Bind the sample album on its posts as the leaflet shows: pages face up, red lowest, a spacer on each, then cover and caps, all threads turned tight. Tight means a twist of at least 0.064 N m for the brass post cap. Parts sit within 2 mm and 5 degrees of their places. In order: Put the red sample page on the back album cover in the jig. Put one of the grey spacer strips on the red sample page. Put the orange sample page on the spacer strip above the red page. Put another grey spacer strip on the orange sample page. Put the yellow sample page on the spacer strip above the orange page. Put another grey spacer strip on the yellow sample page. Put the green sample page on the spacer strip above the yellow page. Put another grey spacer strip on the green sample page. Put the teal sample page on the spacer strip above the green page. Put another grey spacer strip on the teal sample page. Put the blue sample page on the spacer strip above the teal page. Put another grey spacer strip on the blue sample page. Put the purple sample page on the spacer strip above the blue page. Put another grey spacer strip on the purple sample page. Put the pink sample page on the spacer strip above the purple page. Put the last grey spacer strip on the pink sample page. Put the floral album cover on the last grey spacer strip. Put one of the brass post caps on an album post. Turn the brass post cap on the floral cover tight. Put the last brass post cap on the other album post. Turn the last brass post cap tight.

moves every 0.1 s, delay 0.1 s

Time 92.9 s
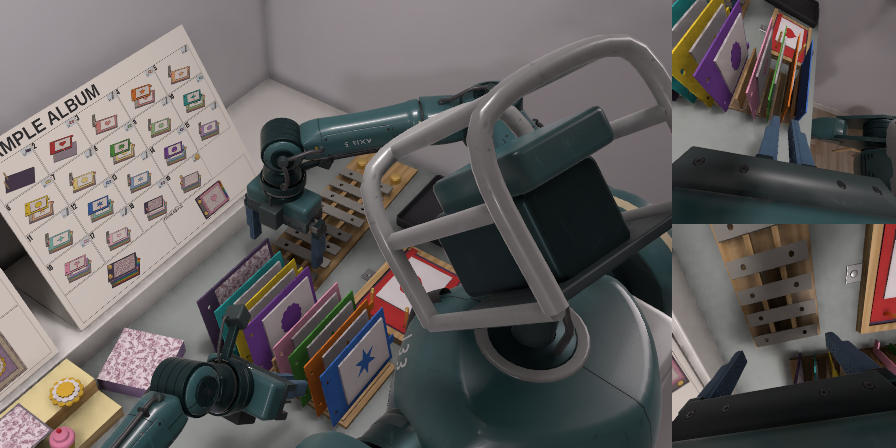C545 R484746483500600500584500446110e558677484 L490735410554569548579479442014e430690316

hold
hold
R501507500 L504506504
R502514499 L509512508
R502518499 L512515511
R501518500 L512515512
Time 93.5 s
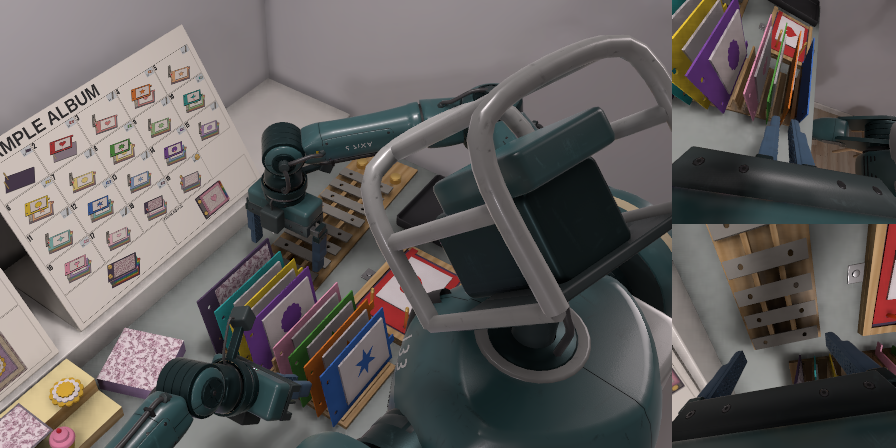C545 R484749483500600500584500446110e558679484 L492737411554569548579479442014e430691319

R501516500 L511514510
R500512500 L509511508
R500506500 L505506504
R500502500
hold
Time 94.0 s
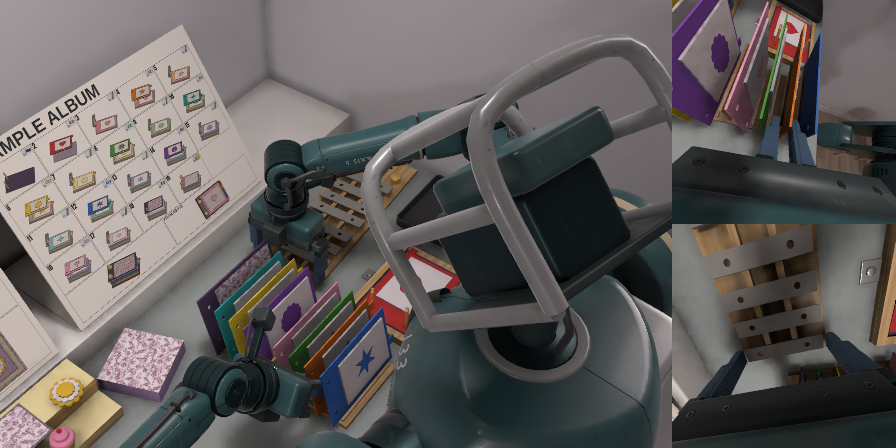C545 R485756483500600500584500446110e558682483 L497744416554569548579479442014e431696326

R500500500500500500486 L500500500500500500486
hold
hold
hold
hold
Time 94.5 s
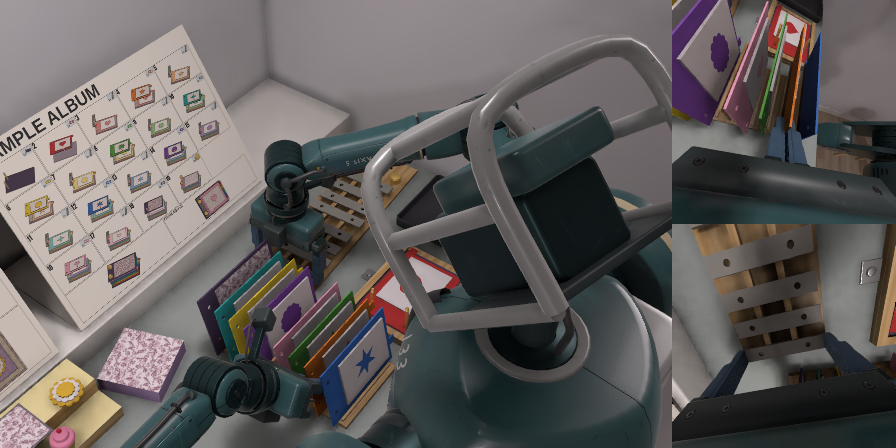C545 R485756483500600500584500446104e558682483 L497744416554569548579479442002e431696325

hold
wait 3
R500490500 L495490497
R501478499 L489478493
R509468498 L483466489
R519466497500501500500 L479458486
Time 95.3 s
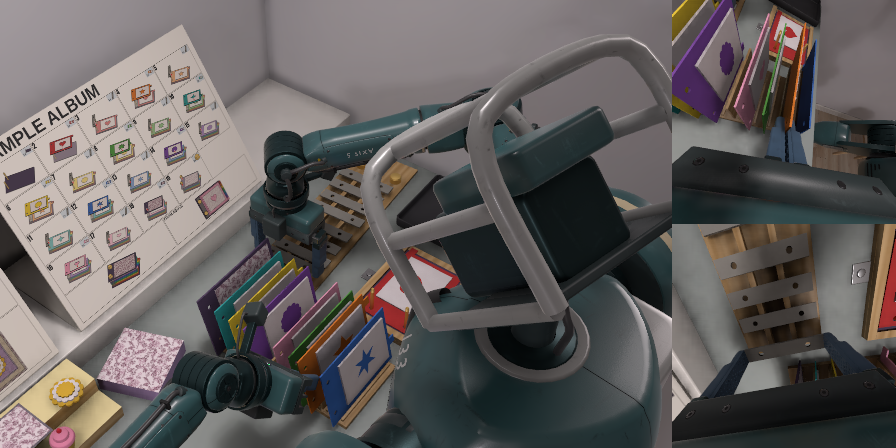C545 R486748482500600500584500446104e560678484 L493735413554569548579479442002e430691321

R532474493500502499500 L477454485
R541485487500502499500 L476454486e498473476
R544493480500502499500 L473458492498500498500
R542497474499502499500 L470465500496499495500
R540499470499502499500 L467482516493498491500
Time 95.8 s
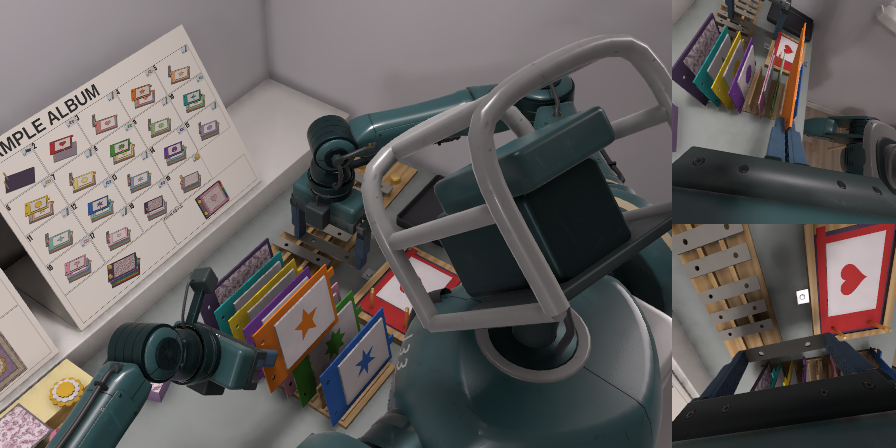C545 R504739476500600501583500444104e575674487 L481714408555569547579477443002e429681311

R537499467 L466499531491497487500
R535501467500502499500 L466508538490496486500
R533504469e520500498 L467508537490496487500
R524508477e515500499 L474506529493496490500
R514511487499501500500 L483505520495497493500
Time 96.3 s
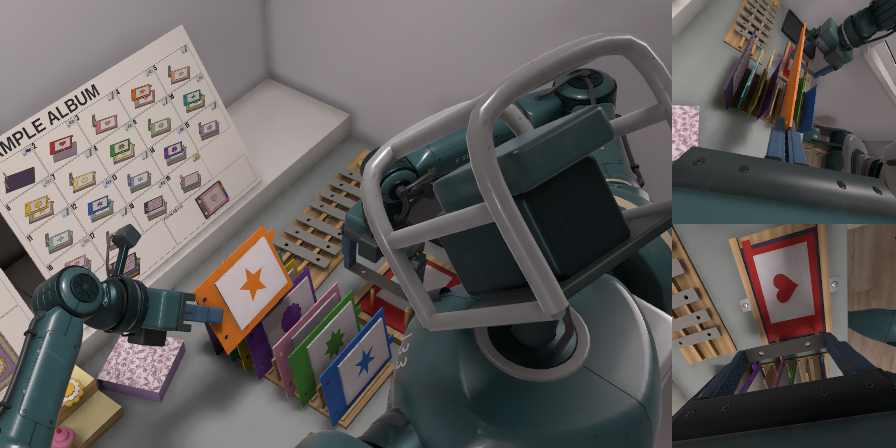C545 R522739459500600501581500441104e590674487 L463714424568562539573451453002e428683326

R506508494 L491504510
L497501504
L500500500500500500500
L500500500
hold
hold
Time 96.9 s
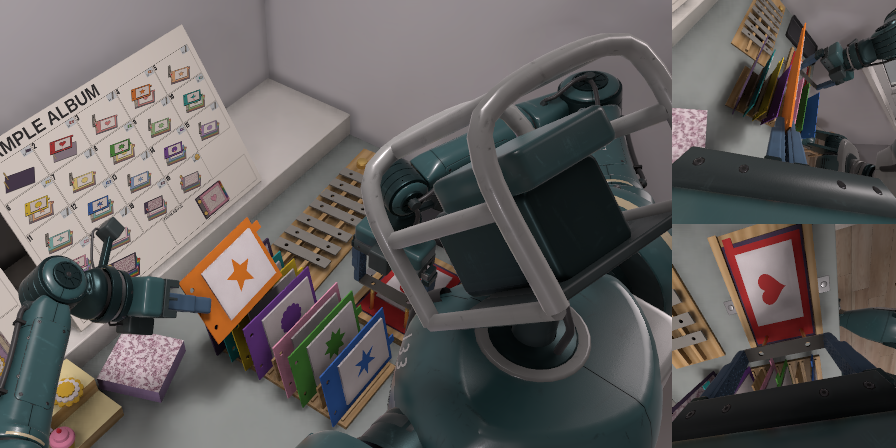C545 R525742457500600500581500441104e593675487 L460715428570561538572446456002e428685333

hold
R500504500
R500507500500500501500
R500508500
R500507500
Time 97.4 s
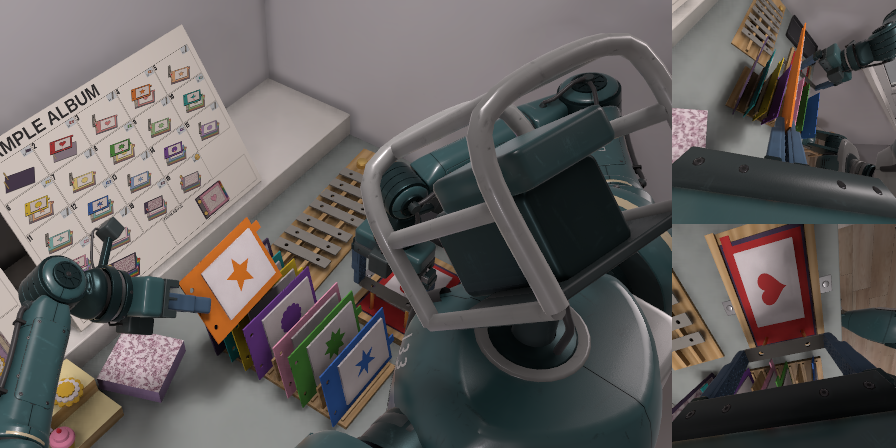C545 R525744457500600500581500441104e593676487 L460715428570561538572446456002e428685333

R499508500
R500508500
R500505500
R500501500
hold
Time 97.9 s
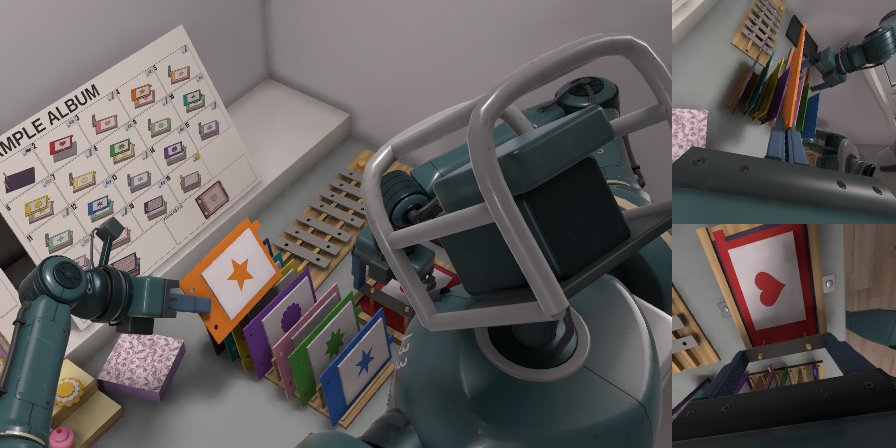C545 R525747457500600500581500441104e592677487 L460715428570561538572446456002e428685333

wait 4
R500508500
R500516500
R500518500
R500515500500500500510
R500510500
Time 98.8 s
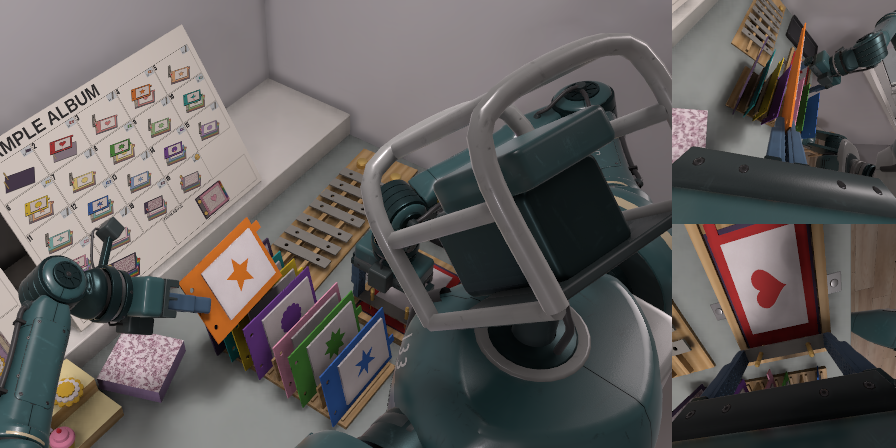C545 R525752457500600500581500441104e592679487 L460715428570561538572446456002e428685333

hold
hold
R500498500
R500489500
R500478500
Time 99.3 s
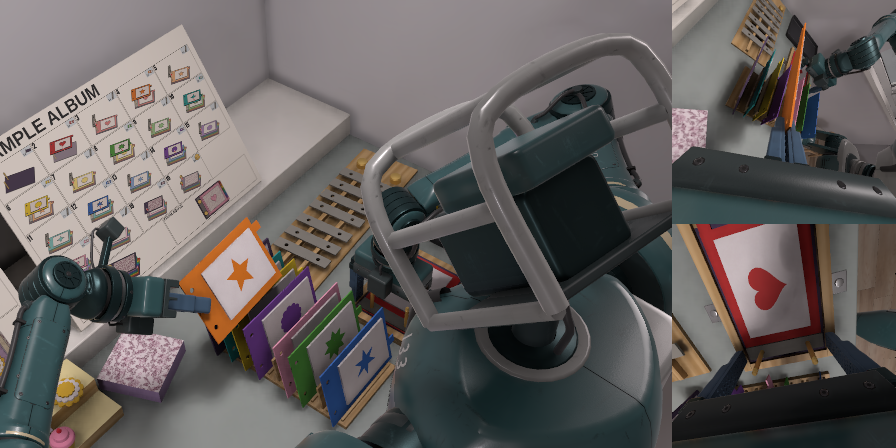C545 R525755457500600500581500441110e591680486 L460715428570561538572446456002e428685333

R500465500
R500455500e503479501 L501500501
R496451501501499502500 L507501507498499497500
R491451502502498504500 L514502516495498494500
R483453505502497507500 L523503526493497491500e505503529
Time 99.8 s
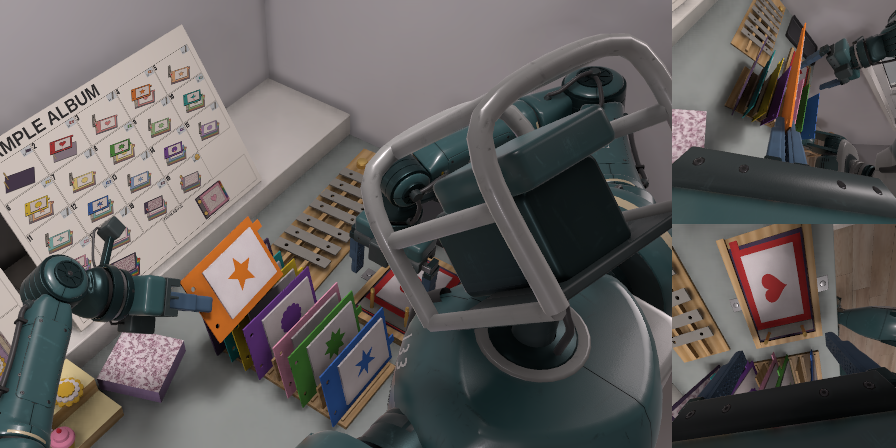C545 R524735457498600501581502441110e593672487 L461715429570560538571444457002e429685334

R475457508503496510500 L529504533491497488500e508503536
R469465510504495513500 L532505536490496486500
R465473511505494515500 L533505537490496486500
R463480511505494516500 L533504537490496487500
R464487511504495515500 L533503537490496487500
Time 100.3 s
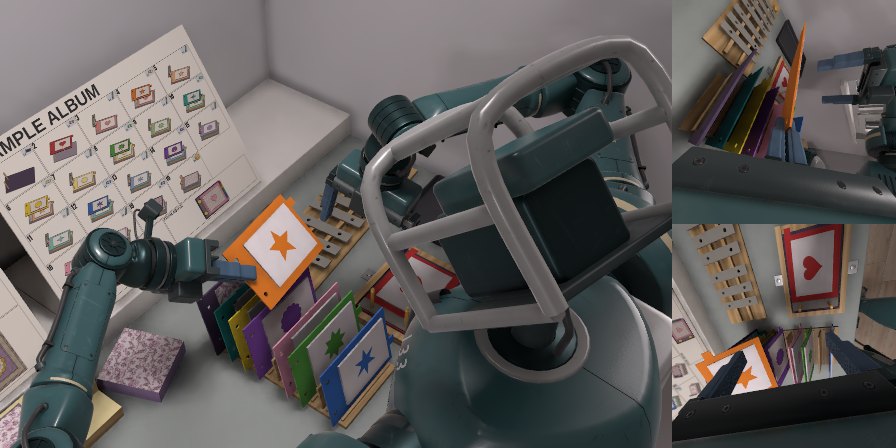C545 R510715461478597506583522448110e591666487 L476717446580549533558424472002e434689353

R472498509503496510500 L531504536491496487500e524508538
R481507506502498506500 L529504534491496487500e526507535
R490507502501499503500 L523503527493497490500e523506528
L517502518495498493500e517505519
L508501509
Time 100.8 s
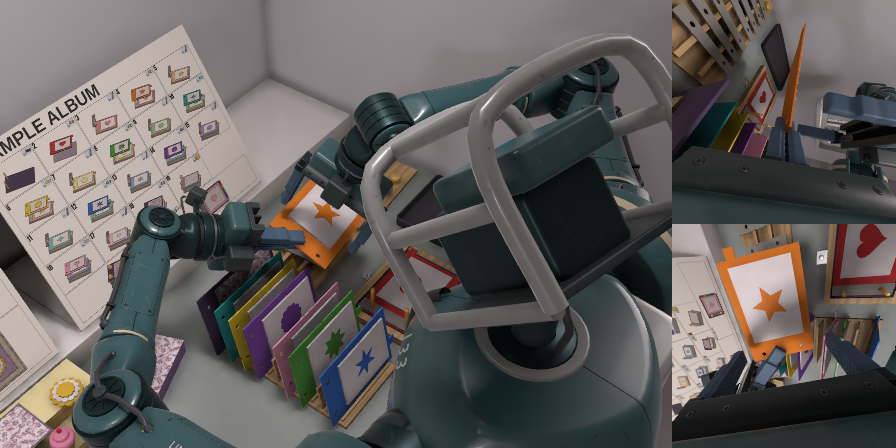C545 R497714465462592509581537455110e588668487 L491719464588536531540409489002e447693373

L502500503500499499500
hold
hold
R495508500
R491516500500500501500
